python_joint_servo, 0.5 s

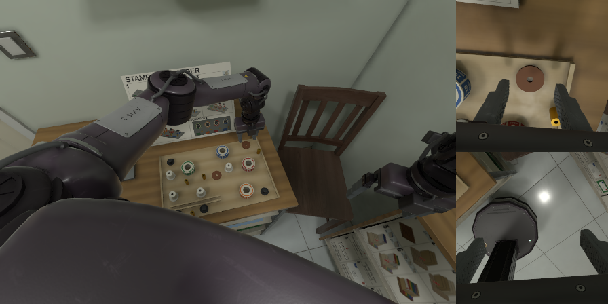R joints -35 129 36 131 -65 19 159, 372 -243 293, 0 0 -100, 0 -100 0, 110. L joints 74 9 -101 39 -69 1 -24, 600 132 57, 0 0 -100, 57 -82 0, 52. Torso joints 850. Base. Head 22 58. Camera 121 24 726, 49 20 -85, 38 -93 0
right.servo_j([-0.610, 2.244, 0.629, 2.294, -1.130, 0.330, 2.771])
right.gripper.move(0.110)
left.servo_j([1.293, 0.157, -1.771, 0.675, -1.202, 0.010, -0.412])
left.gripper.move(0.052)
torso.move(0.850)
base.move(0.000, 0.000, 0.000)
head.move(0.385, 1.012)

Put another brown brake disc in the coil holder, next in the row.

left.servo_j([1.270, 0.141, -1.781, 0.641, -1.180, 0.015, -0.426])
